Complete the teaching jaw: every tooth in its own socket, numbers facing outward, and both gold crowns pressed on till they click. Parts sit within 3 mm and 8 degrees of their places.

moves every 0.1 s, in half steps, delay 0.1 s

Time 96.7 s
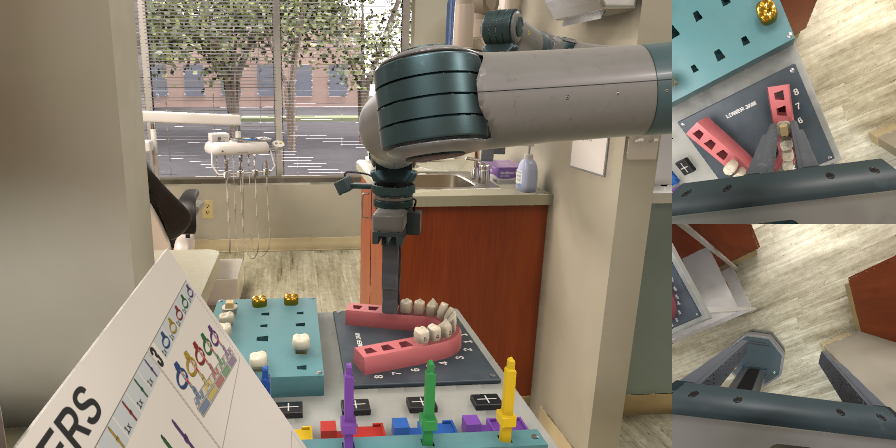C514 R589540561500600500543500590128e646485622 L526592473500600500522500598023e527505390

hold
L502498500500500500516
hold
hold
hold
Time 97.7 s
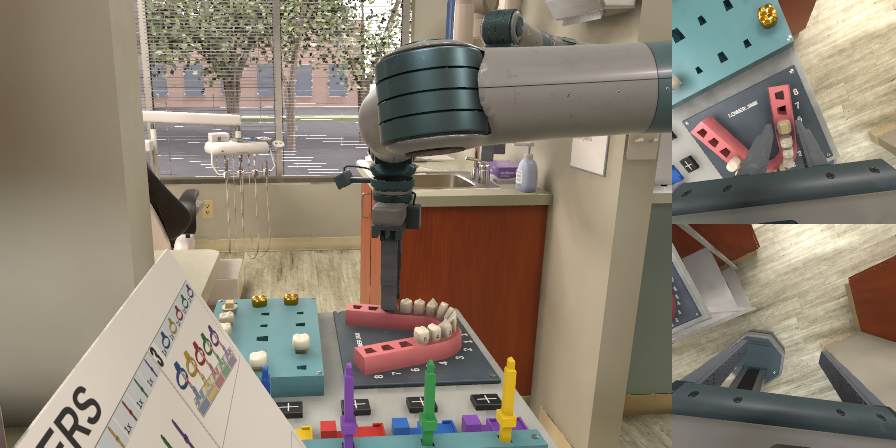C514 R589540561500600500543500590128e646485622 L526589473500600500523500597039e527504389

L460462497500534500500
L434476495500544500500
L414490494500548500500e497492508
L404496493500548500500e495494514
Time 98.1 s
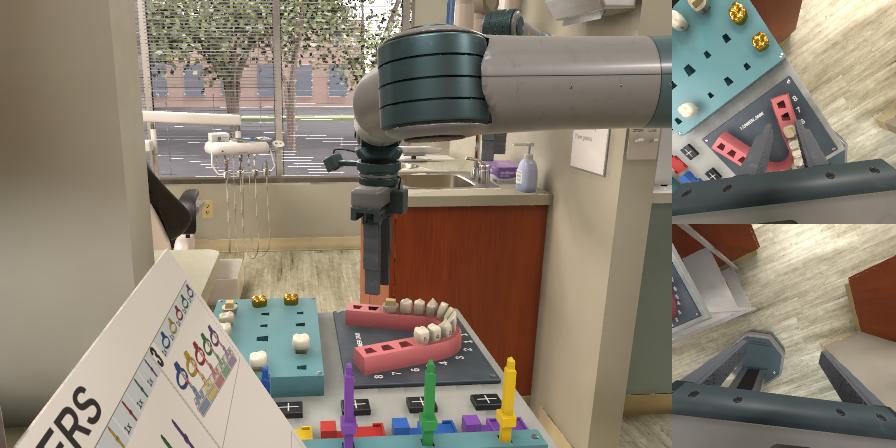C514 R589539561500600500543500590128e646485622 L518583472501600500542500591039e527500389

L398498493500548502500
L398498493500548502500
L396498493500550502500
L396498493500550502500
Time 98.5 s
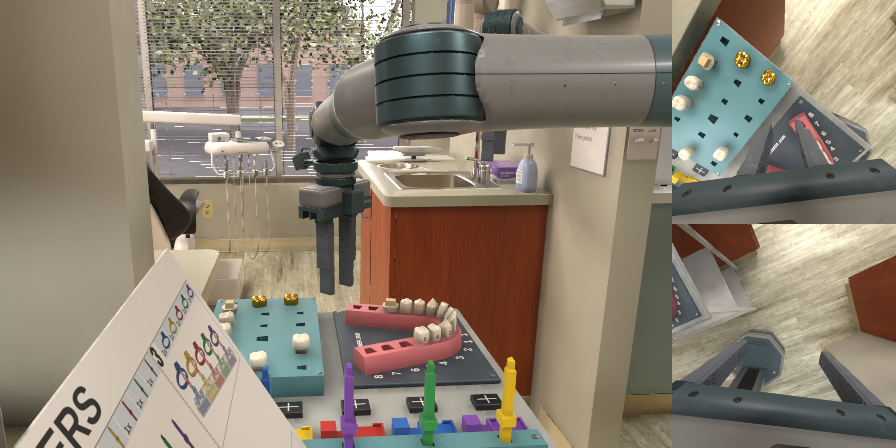C514 R589540561500600500543500590128e646485622 L501583472501600500565500576039e527500391

L396498493502550502500
L396498495502548502500
L396498493500548502500e492506554
L398498495500548504500e492504564
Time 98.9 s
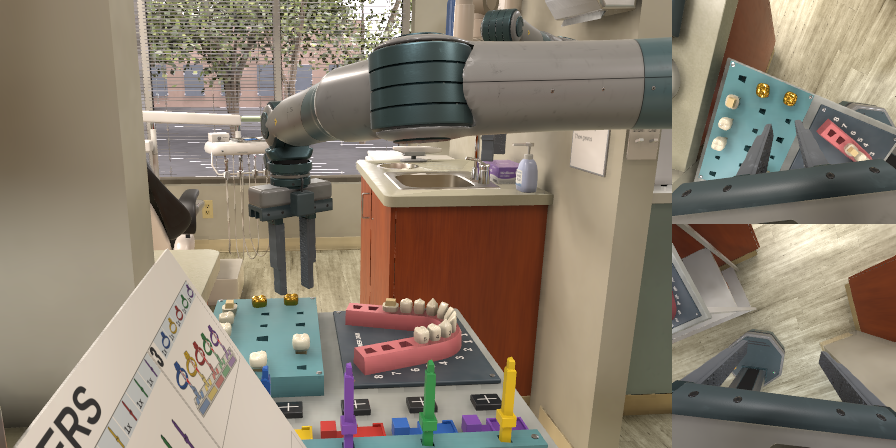C514 R589540561500600500543500590128e646485622 L484583471501600500584499554039e526501397

L396496493500550504500
L404500495500550504500
L414508494500550502500
L436520496500544502500
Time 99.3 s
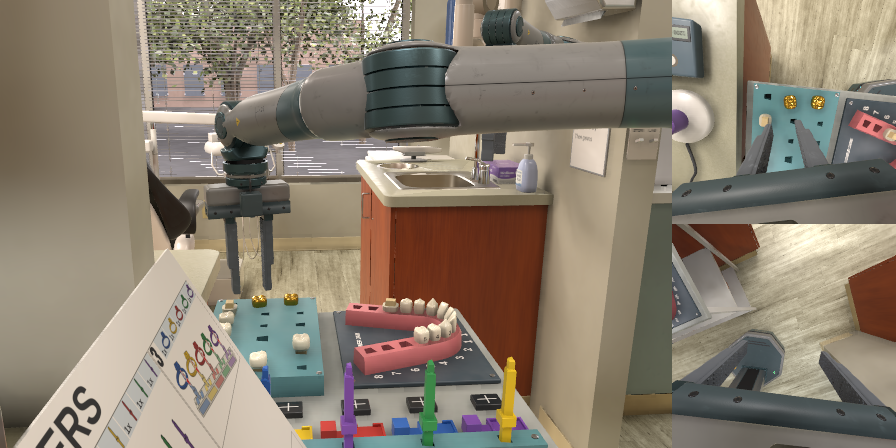C514 R589539561500600500543500590128e646485622 L467583470501600500596499528039e524502407

L458536497500536502500
L480542499500524504500
L492540497500514504500
L498528498
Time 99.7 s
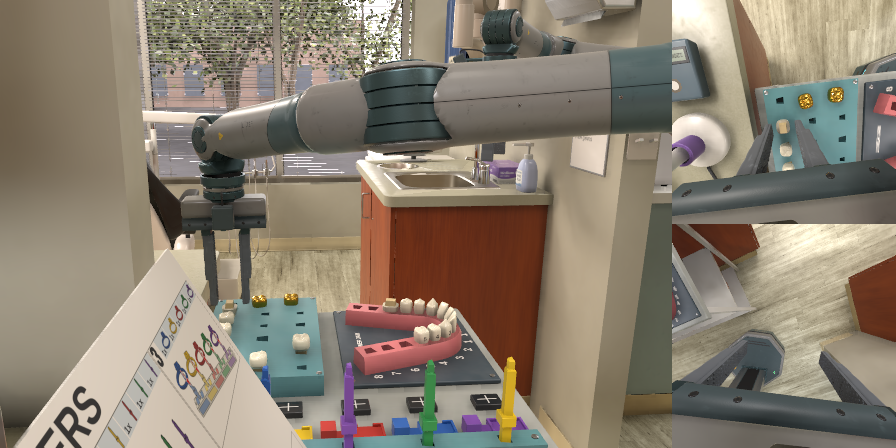C514 R589540561500600500543500590128e646485622 L459589470501600500600499509039e524507416

hold
hold
hold
hold
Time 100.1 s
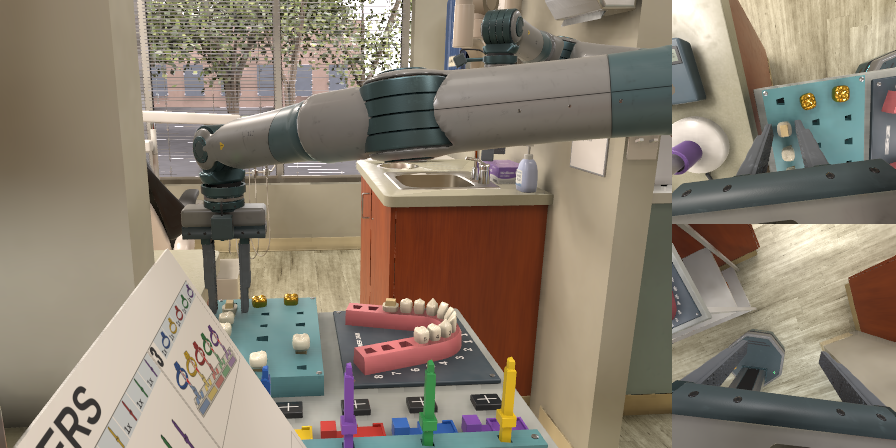C514 R589539561500600500543500590128e646485622 L459592470500600500600500507039e525509416

hold
hold
hold
L504496498
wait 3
L504498498500500500483
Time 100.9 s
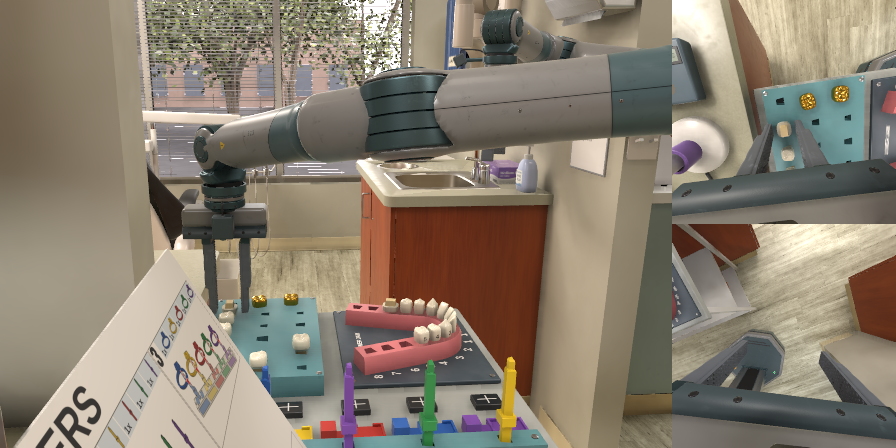C514 R589540561500600500543500590128e646485622 L459591469500600500600500507039e525509416

hold
hold
L502498498
L502496498
L502484498
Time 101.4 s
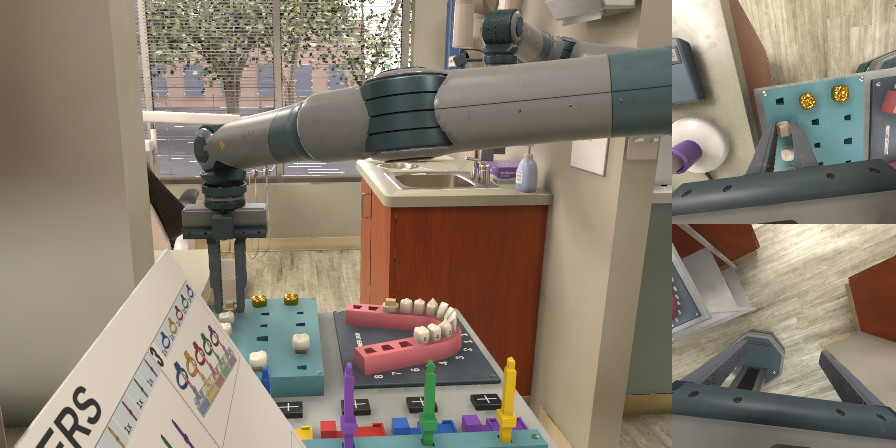C514 R589540561500600500543500590128e646485622 L459591469500600500600500507024e525509416

L504470498
L504450498500506500500
L508436497500512500500
L519434491500524500500e500460478
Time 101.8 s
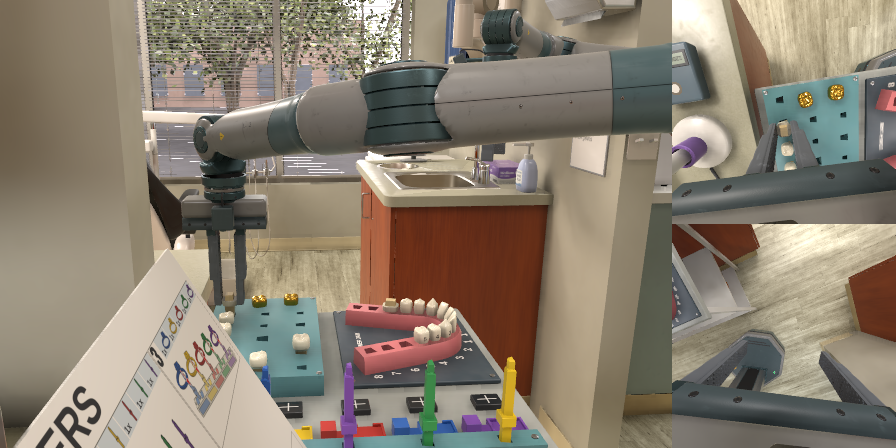C514 R589540561500600500543500590128e646485622 L459587469500600499600500506024e524507415

L535444484500536500500
L562462474500544500500
L587476464500548498500
L607486455500550498500
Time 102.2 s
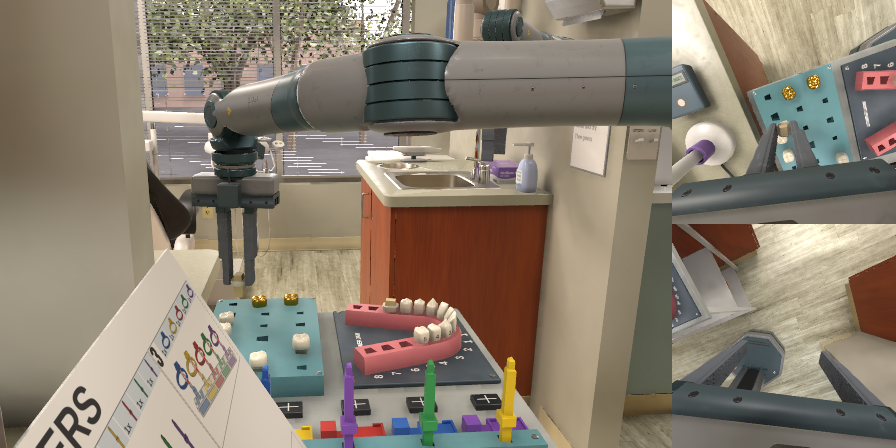C514 R589540561500600500543500590128e646485622 L465578467499600499599501485024e524500407

Re496502498 L620494450500550498500e520492391
L626498449502550498500e523492395
L628498449500550498500
L628498449500550498500
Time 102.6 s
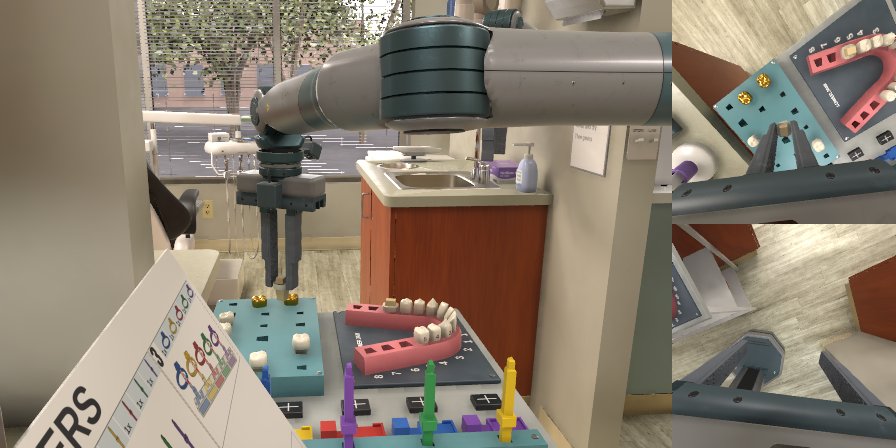C514 R589539560500600500543500590128e646485622 L484577459499600500591501458024e527498388

L628498449500550498500
L628500449500550496500
L628500449500550496500e533498428
L624500448498550496500
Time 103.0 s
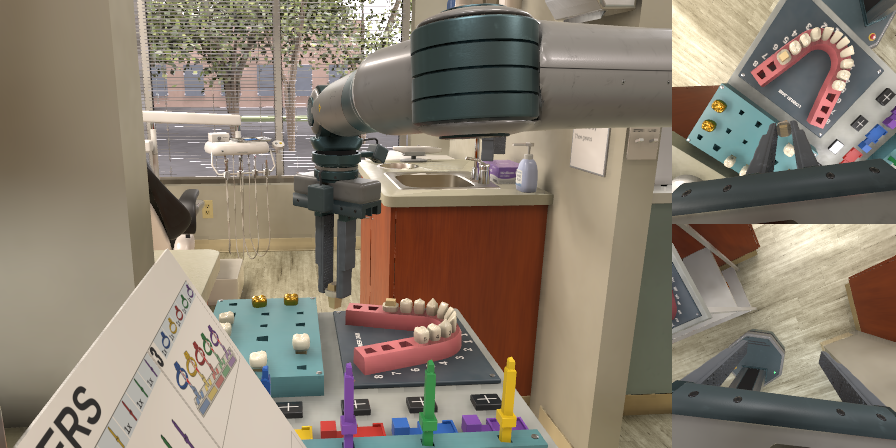C514 R589539560500600500543500590128e646485622 L505577450499600500575501434024e533498372

L618500452498550498500
L599508461500550498500
L578520469500548498492
L552534480500542498500
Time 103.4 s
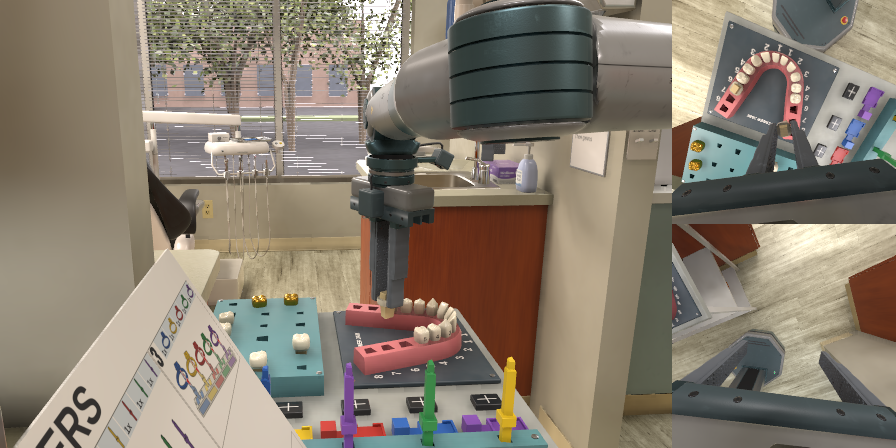C514 R589539560500600500543500590128e646485622 L523578443499600500553501415024e539498360

L531542488500532498500
L516542495500520498504
L508532499
L504518498
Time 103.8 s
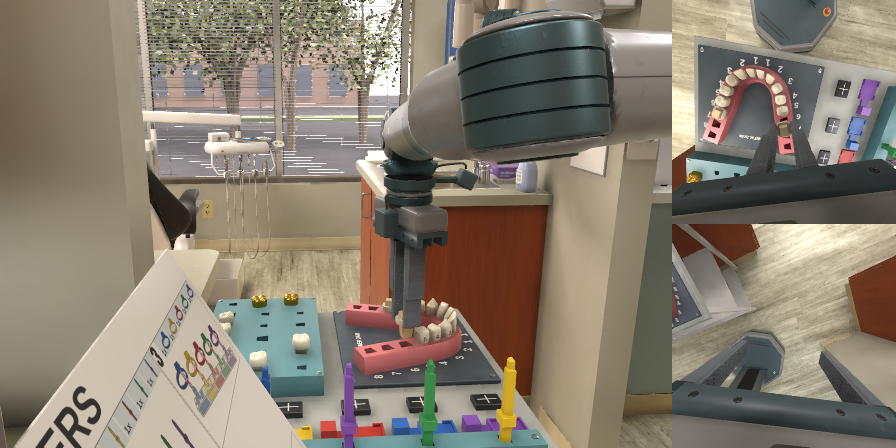C514 R589539560500600500543500590128e646485622 L528585441500600500537500407023e540501358

hold
hold
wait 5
L500498502
hold
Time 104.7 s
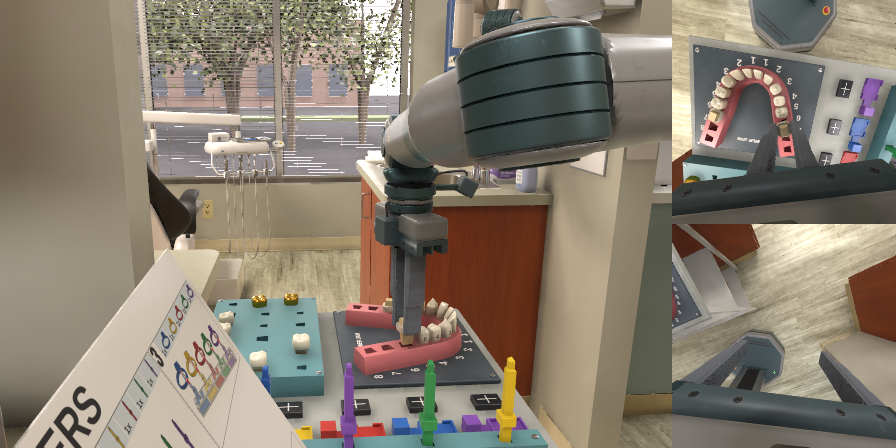C514 R589539560500600500543500590128e646485622 L528586440500600500536500407023e540502358

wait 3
L504498500
hold
L504502500
L502506500
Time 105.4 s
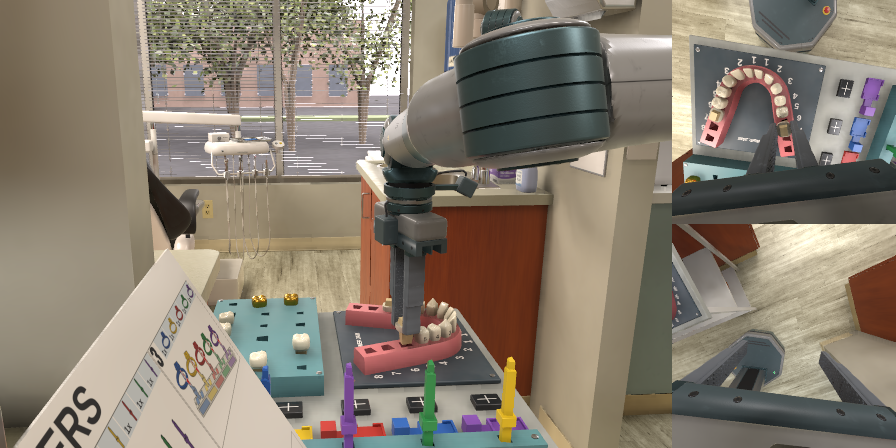C514 R589539560500600500543500590128e646485622 L528586441500600500536500407023e540502358

L502510500
L502512500
L502514498
L502514498
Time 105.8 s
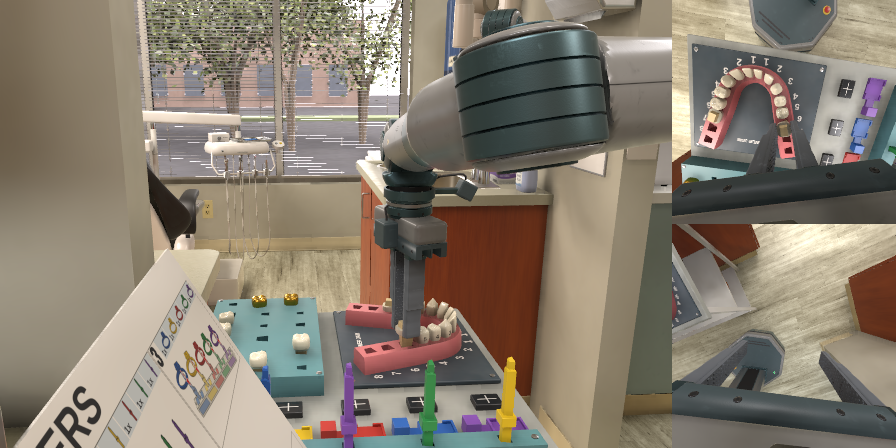C514 R589539560500600500543500590128e646485622 L528588441500600500536500407023e540503358

L502514498
L502512500
L502512500
L502510500
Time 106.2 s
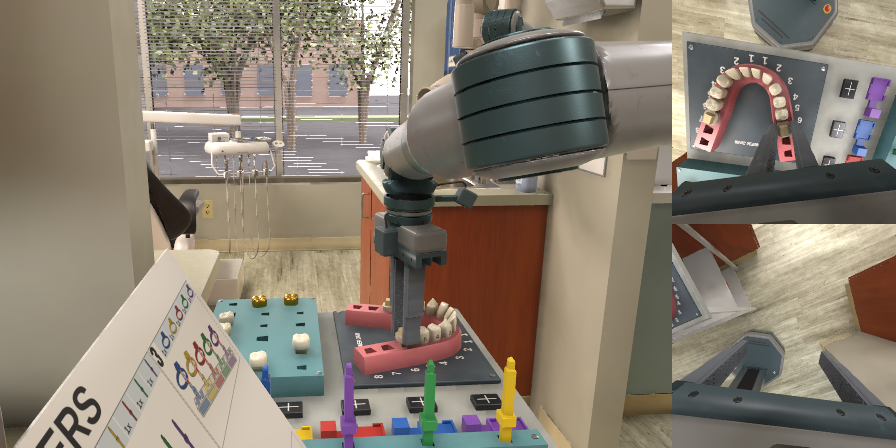C514 R589539560500600500543500590128e646485622 L528591441500600500536500407023e540504358

hold
hold
hold
L502500500500500500516
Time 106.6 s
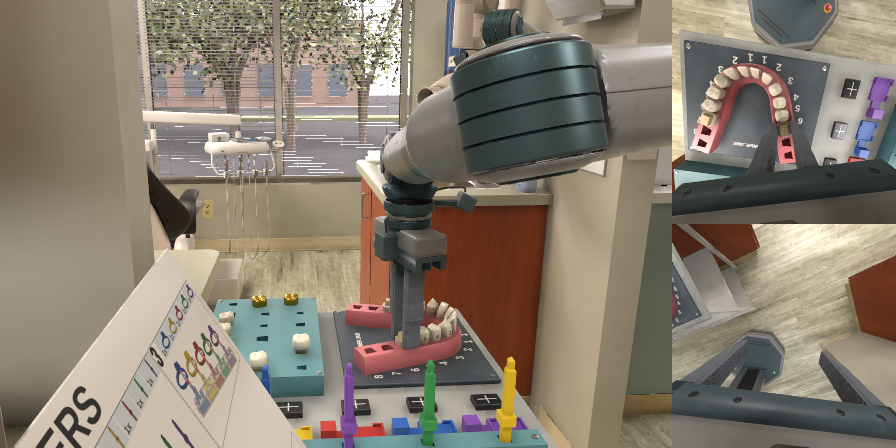C514 R589539560500600500543500590128e646485622 L528592441500600500536500407023e540505358

hold
hold
hold
L502494500
L502482500e498488502
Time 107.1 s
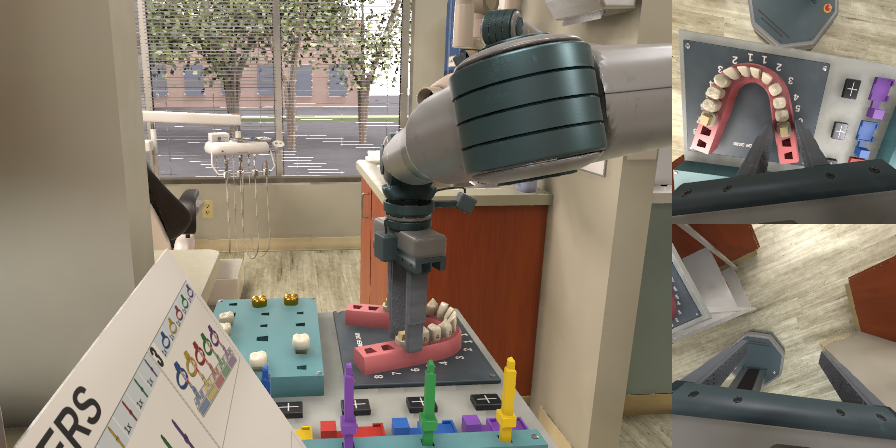C514 R589540560500600500543500590128e646485622 L528592441500600500536500407039e540505359

L502468500500498502500e498482504
L500454500500492500500e498474502
L492450499500482500500e500476500
L476458496500470500500e500484500
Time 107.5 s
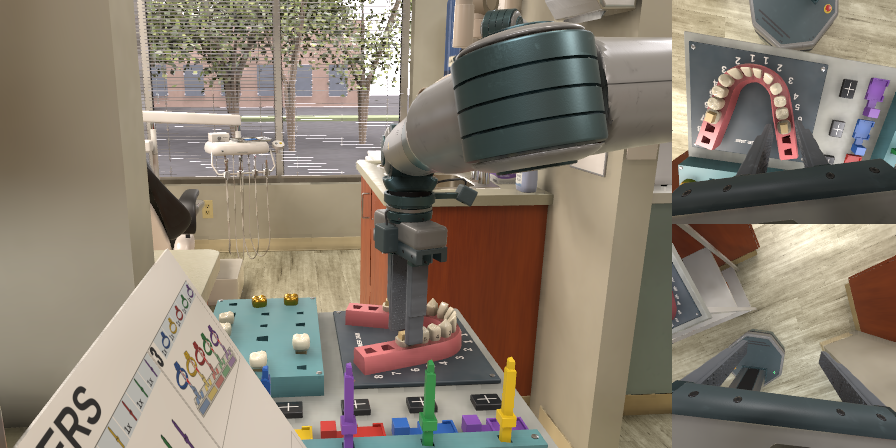C514 R589539560500600500543500590128e646485622 L528588441500600500538500407039e540502358

L462470493500460500500
L452486493500454500500
L448494492500450500500
L446496494498450500500
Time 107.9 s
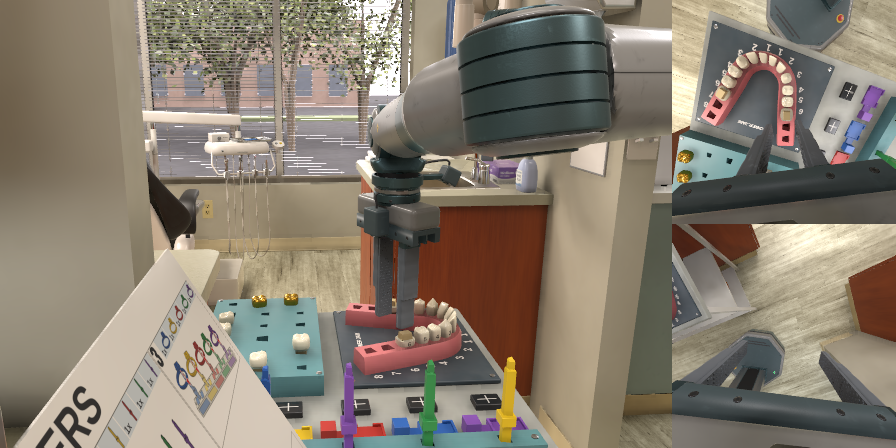C514 R589539560500600500543500590128e646485622 L523583440500600500555500417039e540500358

L446498494498450500500
L446498494500452500500
L448498492500452502500
L448498492500452502500
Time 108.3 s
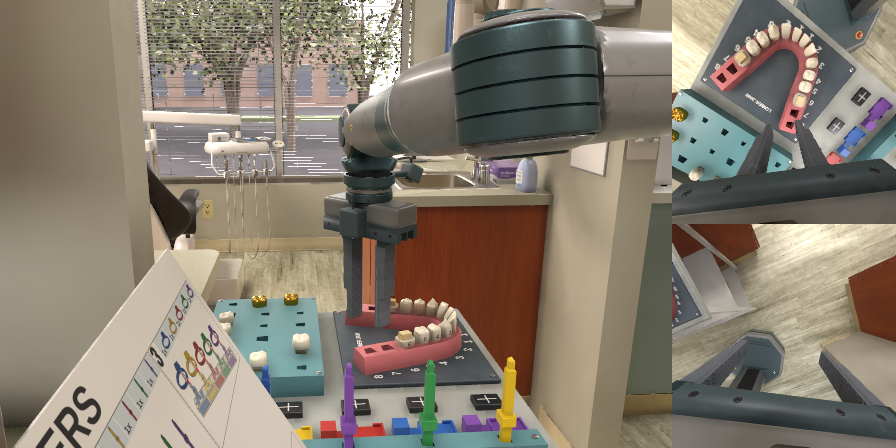C514 R589540560500600500543500590128e646485622 L513583439501600500577499436039e539501359

L448498492500452502500
L446498494500452500500e489494517
L446498494500452500500
L446496494500450502500
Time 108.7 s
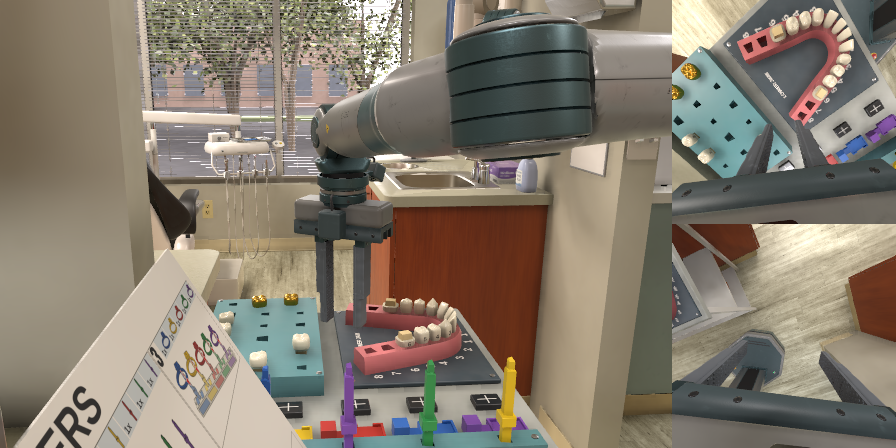C514 R589539560500600500543500590128e646485622 L504583438501600500592500460039e538501361

L448498494500450502500
L450504493500450502500
L454514493500454500500
L468532496500462500500
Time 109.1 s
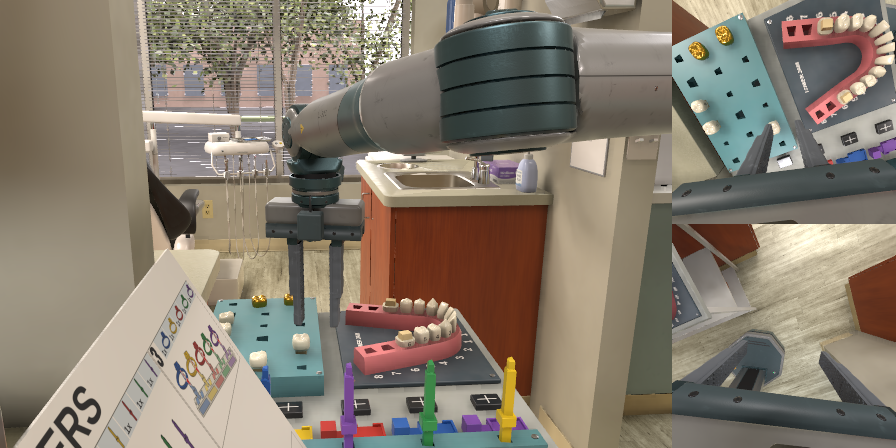C514 R589539560500600500543500590128e646485622 L495583437500600500599500488039e537501364

L482542499500472502500
L494542500
L498530498
L502516498500498500500
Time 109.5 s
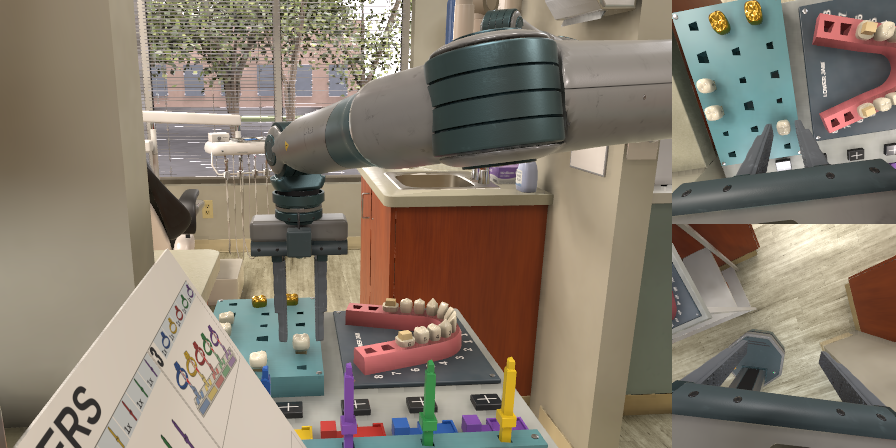C514 R589540560500600500543500590128e646485622 L491589436500600500600500507039e536504366

hold
hold
hold
L502498500500500500483
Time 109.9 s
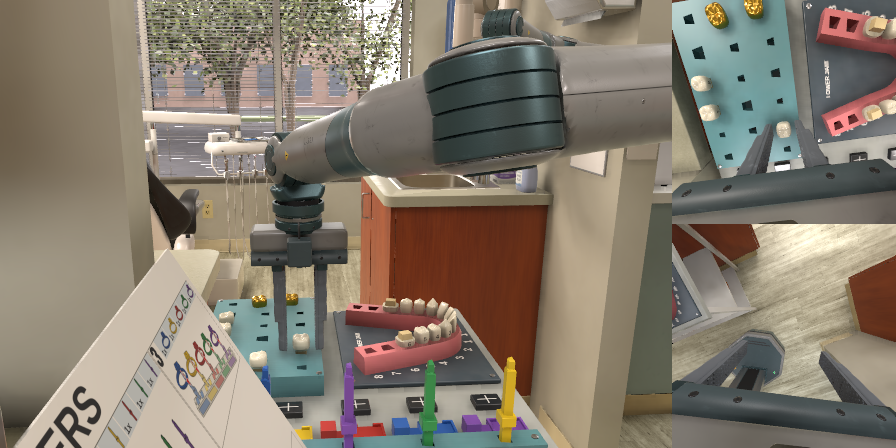C514 R589539560500600500543500590128e646485622 L491592436500600500600500507039e536505366

hold
hold
L502488500
L502474500
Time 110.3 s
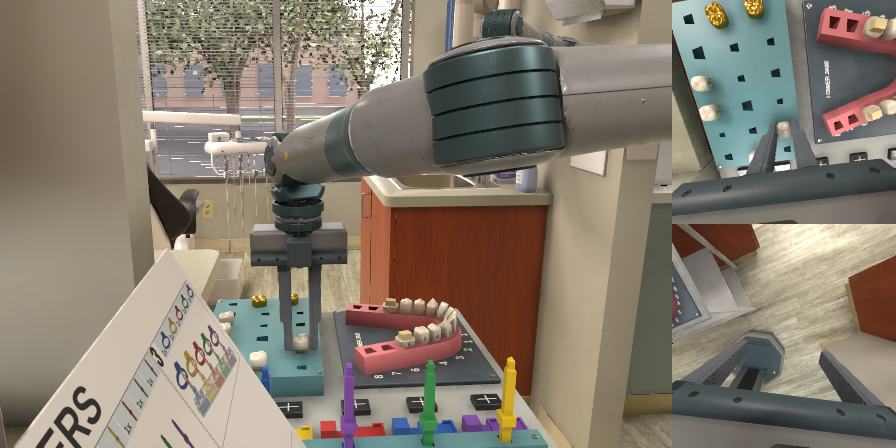C514 R589539560500600500543500590128e646485622 L491592436501600500600499507024e536505366

L502454502500496502500
L504438502500490502500
L509436509500480500500e496472506
L517442517500468500500e497472510
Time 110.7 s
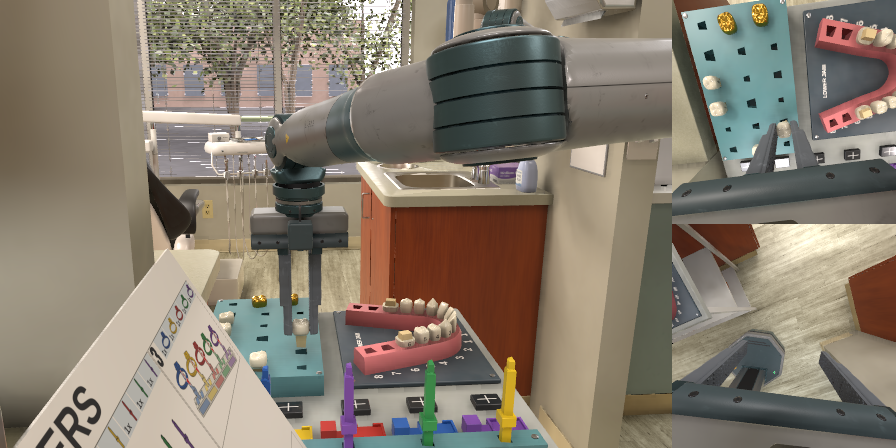C514 R589539560500600500543500590128e646485622 L491584437500600500599500511024e536503365

L526456532500458500500
L537472547500452500500
L544484557500450498500
L548492561500450498500
